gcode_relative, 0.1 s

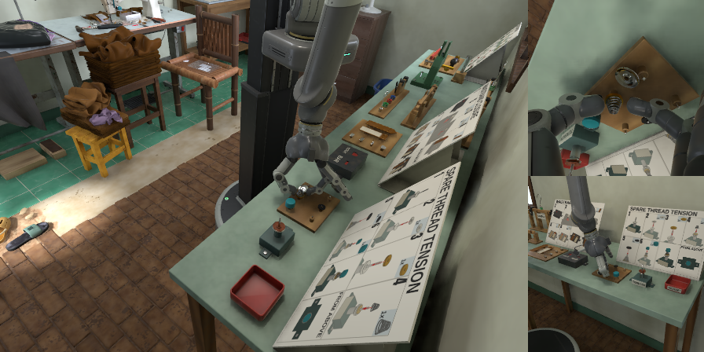R 413 -271 28, 23 -17 -96, 57 82 -1, 26, tips 0 -26 158, 30 116 165, 0 23 160, -30 124 157. Camera 825 -748 603, -59 48 -65, 58 81 8

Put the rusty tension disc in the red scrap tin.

G91 G1 X0.5 Y-2.0 Z5.9 A0.0 B0.0 C0.0 S29.0
M100 (thumb) 0.0 -2.1 -1.0
M100 (middle) 0.0 2.8 0.3
